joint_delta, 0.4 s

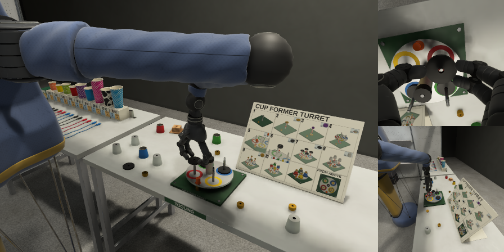R joints 89 65 -109 122 -72 -10 68, 572 -393 112, 0 2 -100, 23 97 2, 46, tips 0 -36 159, 15 33 160, -15 32 160. Torso joints 833. Base. Camera -248 -944 710, 75 53 -40, 57 -82 -2

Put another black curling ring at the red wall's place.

R485490477483533481487485t500506499i500495499m500495498 T496 B500500500
